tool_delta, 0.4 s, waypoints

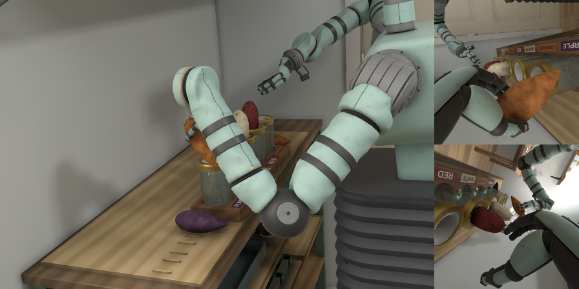R 106 308 1504, -88 47 1, -1 -1 -100, 64, tips 13 0 105, 18 77 105, 3 77 106. L -68 320 1115, -50 71 49, -71 -1 -71, 45, tips 13 -10 105, 18 -68 105, 3 -67 105. Base. Camera 539, -3 30 95, 100 9 0

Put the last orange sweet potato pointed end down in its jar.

R529426507513550510501i500500500m500500500 L453408497519452511485t501483498i499511499m500507499 B500500500
